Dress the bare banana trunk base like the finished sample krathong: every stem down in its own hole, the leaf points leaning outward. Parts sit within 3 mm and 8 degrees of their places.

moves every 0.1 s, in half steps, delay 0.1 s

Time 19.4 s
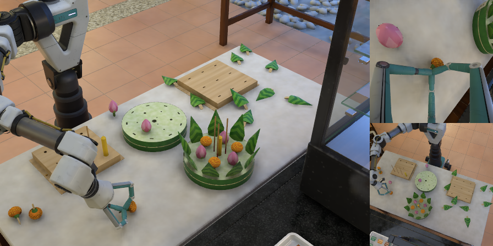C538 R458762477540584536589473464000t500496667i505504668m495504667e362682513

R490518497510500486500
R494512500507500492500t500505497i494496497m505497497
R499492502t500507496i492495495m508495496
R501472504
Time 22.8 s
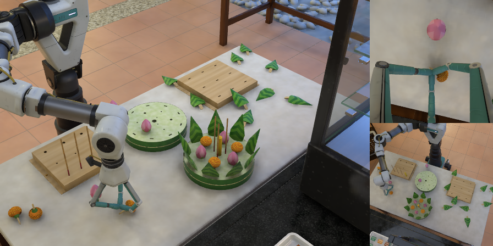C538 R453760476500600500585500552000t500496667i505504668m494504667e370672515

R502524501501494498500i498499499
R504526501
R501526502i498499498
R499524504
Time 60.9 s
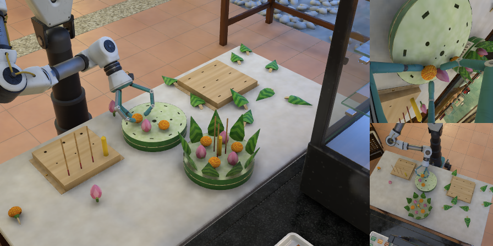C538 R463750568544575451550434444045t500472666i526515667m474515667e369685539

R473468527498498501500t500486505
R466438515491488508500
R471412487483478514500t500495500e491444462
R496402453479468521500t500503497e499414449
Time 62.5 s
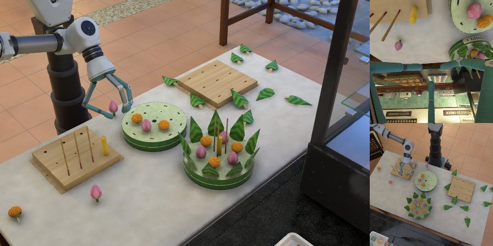C538 R453712522542575449591470529047t500470667i526515667m474515667e342636518

R424482414475454534500
R418488420474454536500
R414494426472454536500e395472520
R410500431472454536500e396484527
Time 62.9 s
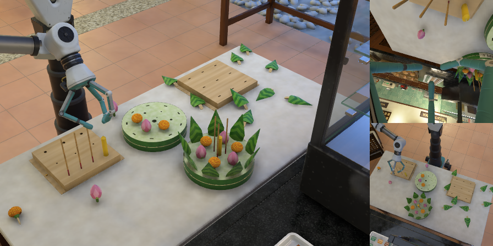C538 R439709506540576448582495556047t500470667i526515667m474515667e323631520

R409506435474454536500e394502532
R403514441474452536500
R401518449474452536500e392526546
R400524457474452536500
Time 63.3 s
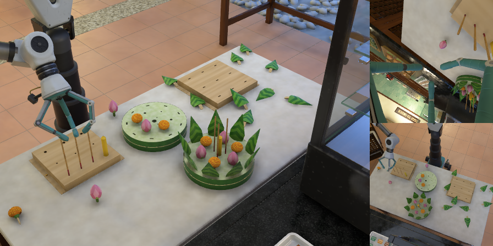C538 R423711494539576448562521576047t500470667i526515667m474515667e305632526

R400532465474452536500
R400542472474452536500
R400550480474452536500
R402560491474454536500
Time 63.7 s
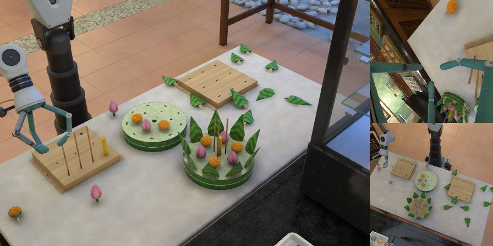C538 R405717487538576447531543585047t500470667i526515667m474515667e290635535

R405566502475454534500
R410576514477456535500
R416580522477458533500e459504540
R426588511480460532500e476502524
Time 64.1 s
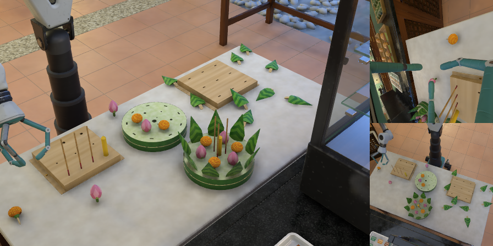C538 R388730487537576446497559581047t500470667i526515667m474515667e280638542

R435592488481460530500e493504510
R447598463483462528500e510512495
R457596449484468524500e524518482
R475584451488478517500e533522474
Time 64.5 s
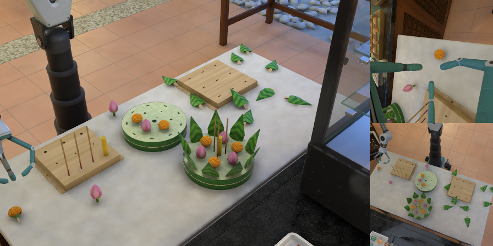C538 R377746484536576446468564569047t500470667i526515667m474515667e281639542

R494566458493486510500
R506538475
R505516489
hold
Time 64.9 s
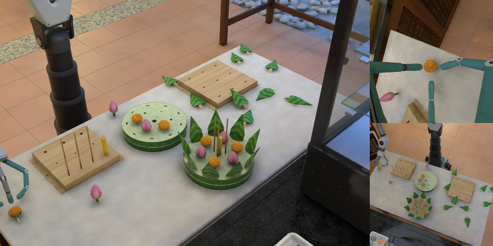C538 R376758477536576446458565563047t500470667i526515667m474515667e286642538

R499496502
hold
hold
hold
hold
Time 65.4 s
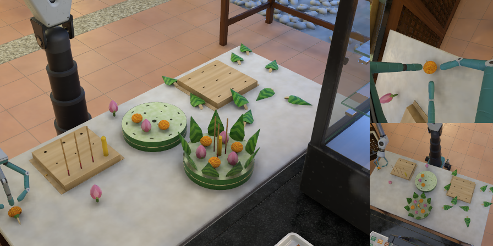C538 R376758476535576446458565563047t500470667i526515667m474515667e286642538

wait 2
R507506492
R514516481502502501500
R518524476
R517524480
hold
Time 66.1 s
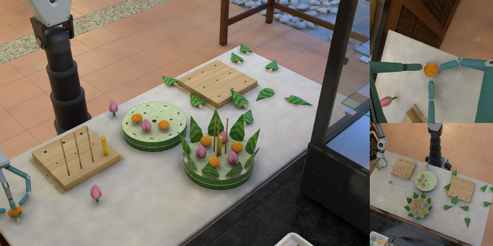C538 R378761473535577446458564564047t500470667i526515667m474515667e290645535

R505504497
hold
hold
hold
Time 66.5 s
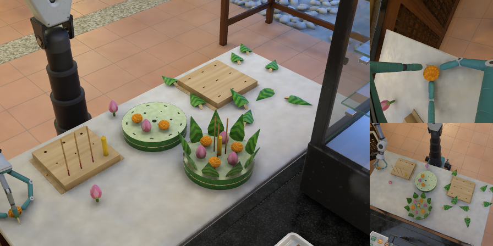C538 R379763472535577446459564564047t500470667i526515667m474515667e291645535

Rt500503500i497499500m502499500
Rt500505500i496498500m504498500
Ri496498500m504498500
Rt500505500i496498500m504498500
Rt500505500i496498500m504497500
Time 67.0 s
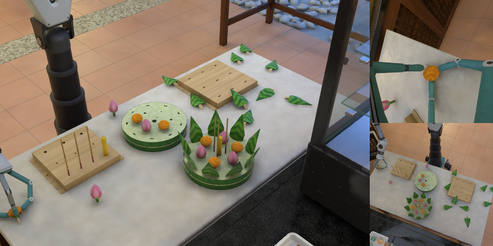C538 R379763472535577446459564564038t500475667i522513667m478513667e292645535

Rt500505500i496498500m504497500
Rt500501499i499499499m501499499
Rt500503498i496498498m504498498
Rt500506496i493496496m507496496
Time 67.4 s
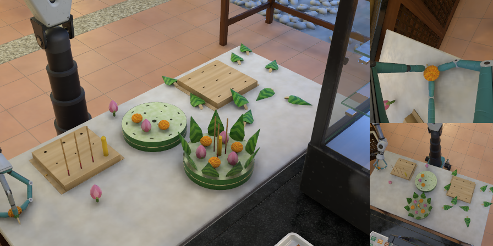C538 R379763472535577446459564564034t500477667i520512667m480512667e292645535

hold
R499492502
R499472502
R499446502i493495497
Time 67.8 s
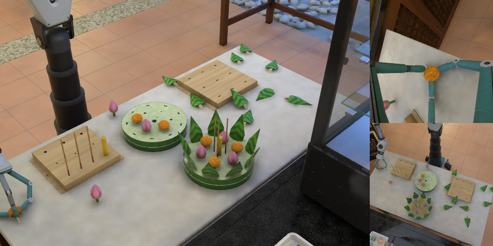C538 R379763472535577446459564565032t500478666i520512667m480512667e291645535

R501410504
R502384507
R507362511501500502500
R514354517503500505500
